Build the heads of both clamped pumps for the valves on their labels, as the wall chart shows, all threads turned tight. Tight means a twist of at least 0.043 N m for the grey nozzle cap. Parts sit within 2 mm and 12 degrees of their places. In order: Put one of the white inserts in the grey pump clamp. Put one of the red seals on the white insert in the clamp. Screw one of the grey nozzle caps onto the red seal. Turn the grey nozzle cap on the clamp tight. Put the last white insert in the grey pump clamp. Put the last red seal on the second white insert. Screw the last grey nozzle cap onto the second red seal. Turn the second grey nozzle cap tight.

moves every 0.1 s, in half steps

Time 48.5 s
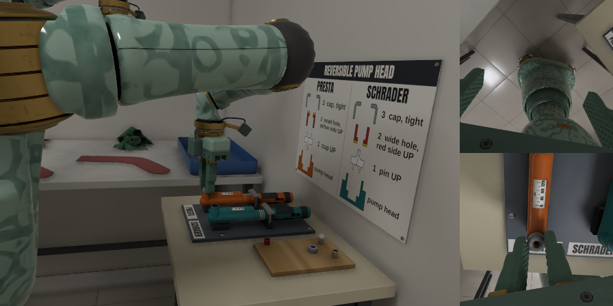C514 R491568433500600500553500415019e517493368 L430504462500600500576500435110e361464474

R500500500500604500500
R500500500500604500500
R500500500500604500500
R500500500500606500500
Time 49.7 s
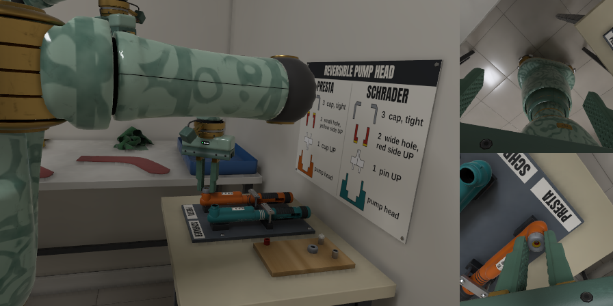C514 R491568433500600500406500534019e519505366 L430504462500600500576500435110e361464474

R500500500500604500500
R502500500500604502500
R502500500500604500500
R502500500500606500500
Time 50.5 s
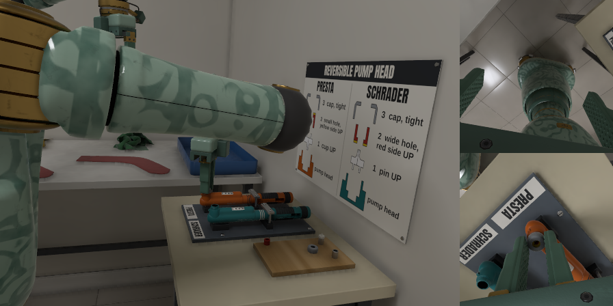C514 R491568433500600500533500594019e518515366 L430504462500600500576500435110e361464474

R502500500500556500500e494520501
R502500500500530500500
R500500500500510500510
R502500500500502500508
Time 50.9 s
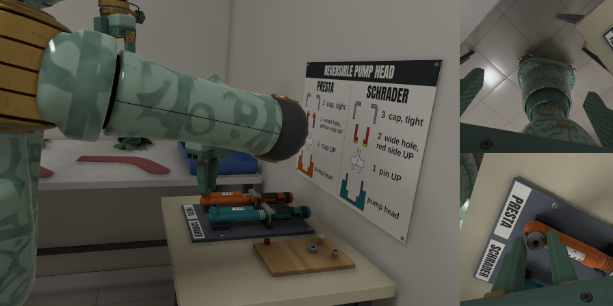C514 R491568433500600500557500582029e517517365 L430504462500600500576500435110e361464474

R500498500500496500500
R498498498500478500500
R498498498500456500500
R498498498500428500500
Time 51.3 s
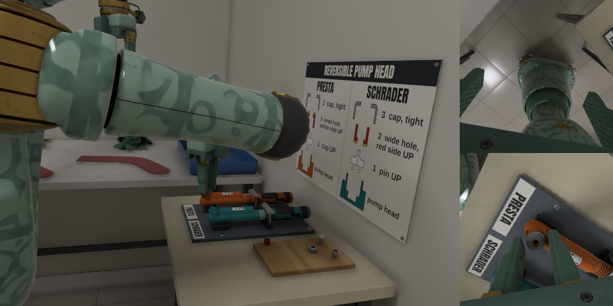C514 R491568433500600500543500590027e518516365 L430504462500600500576500435110e361464474

R500500500502406500500
R500500500502398500500
R500498498500394498500
R500498500500394498500
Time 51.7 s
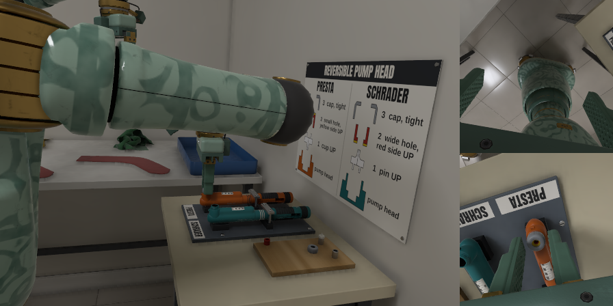C514 R491568433500600500480500598027e519510366 L430504462500600500576500435110e361464474

R498498500500396500500
R498498500500396500500
R500498498502394500500
R500498498502396500500
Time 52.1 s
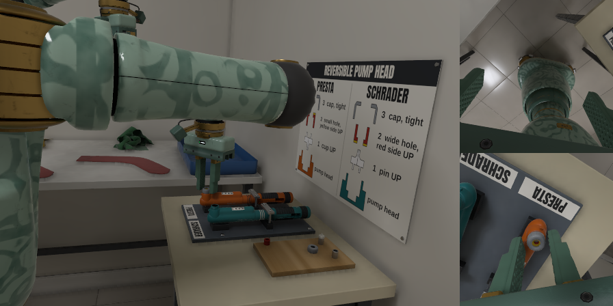C514 R491568433500600500411500546027e519505366 L430504462500600500576500435110e361464474

R500500498500396500500
R500498500500396500500
R500498500500396500500
R498498500500394500500
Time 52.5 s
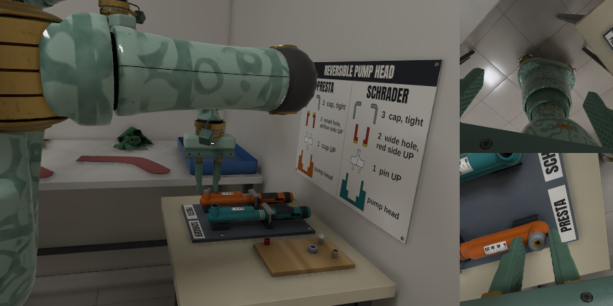C514 R491568433500600500405500470027e519501367 L430504462500600500576500435110e361464474

R498498498500396500500
R500500498500396500500
R500500500502396500500
R500500500500396500500e498492502
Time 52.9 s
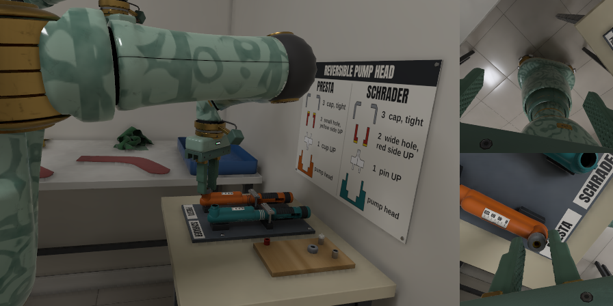C514 R491568433500600500454500411027e518497367 L430504462500600500576500435110e361464474

R500498500500394500500
R500498498500394500500
R498498498500394500500
R498498498500396500500
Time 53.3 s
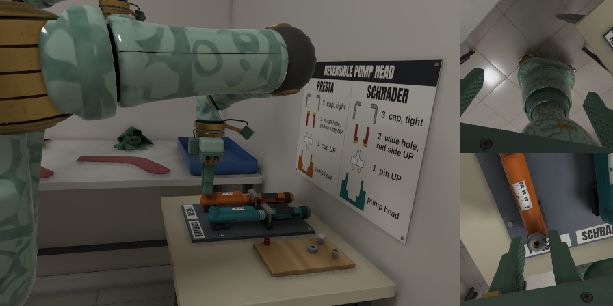C514 R491568433500600500530500405027e518494368 L430504462500600500576500435110e361464474

R500498500502400500500
R500500500502420500500
R500498500500442500500
R500498498500468498500
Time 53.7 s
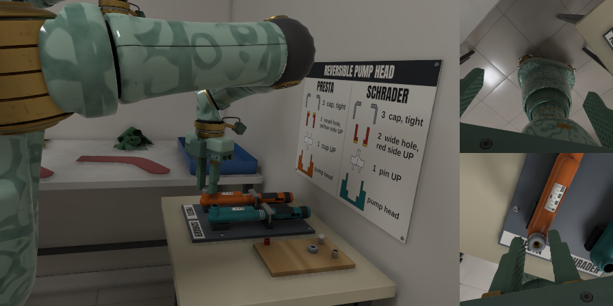C514 R491568433499600500580501439027e517492368 L430504462500600500576500435110e361464474

hold
hold
hold
R500500500500500500488
hold
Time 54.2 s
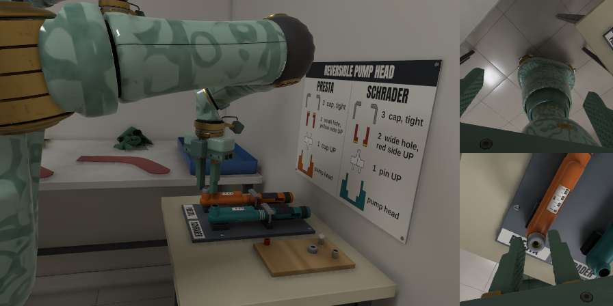C514 R491568433500600500582500443027e517492368 L430504462500600500576500435110e361464474

hold
hold
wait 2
R500498498500520500500
R500498498500544500500
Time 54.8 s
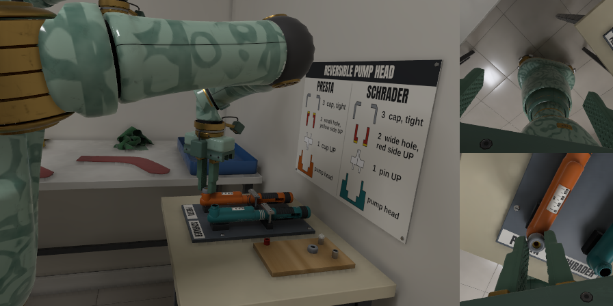C514 R491568433500600500579500439019e517492368 L430504462500600500576500435110e361464474

R500498498500570500500
R500498498500590500500
R498498498500598502500
R498498500500600502500
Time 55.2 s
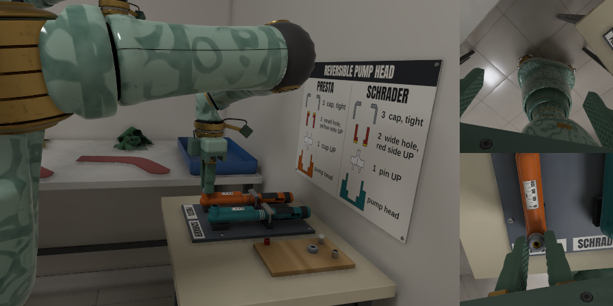C514 R491568433500600500529500404019e518494368 L430504462500600500576500435110e361464474

R498498500500602500500
R498498500500602500500
R498498500500602502500
R500498500500602502500
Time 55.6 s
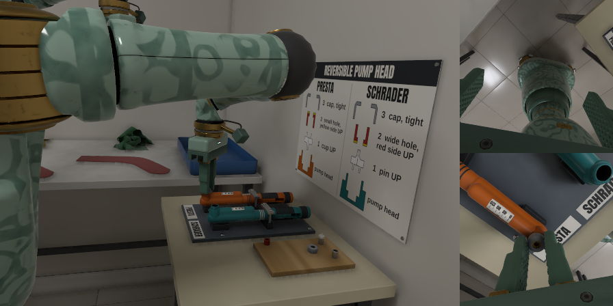C514 R491568433500600500454500411019e518497368 L430504462500600500576500435110e361464474

R500498500500602500500
R500498500500602500500e503524495
R500498500500600500500
R500498502502600500500
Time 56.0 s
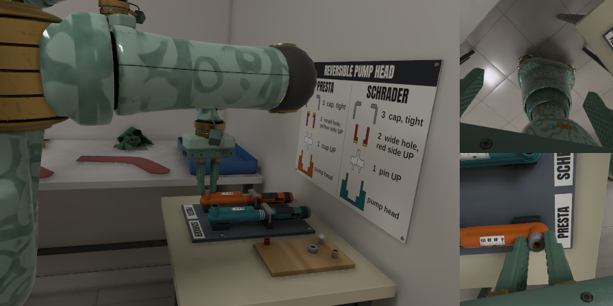C514 R491568433500600499406500467019e519501367 L430504462500600500576500435110e361464474

R500498502502602500500
R500498502502600500500
R500498502500600500500
R500498502500598500500
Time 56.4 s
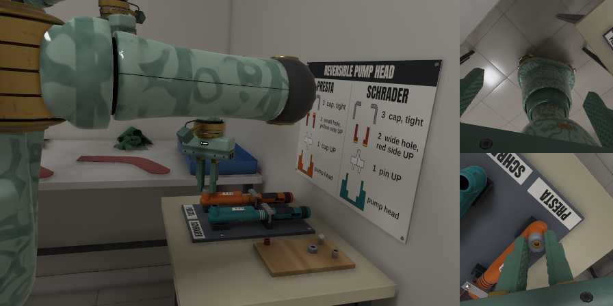C514 R491568433500600499409500541019e519505366 L430504462500600500576500435110e361464474

R502498502500580500500
R502498502502554500500
R502498502502528500500
hold
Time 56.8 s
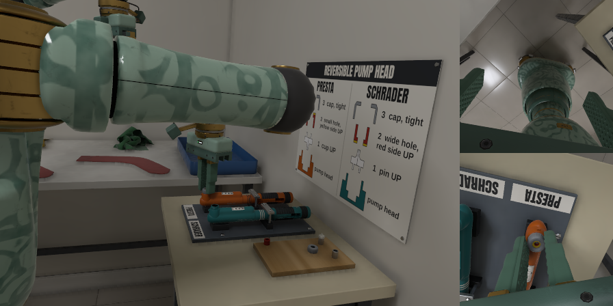C514 R491568433500600500435500576019e519508366 L430504462500600500576500435110e361464474

hold
R502498502502522500500
R502498502500546500500
R502498500500572500500
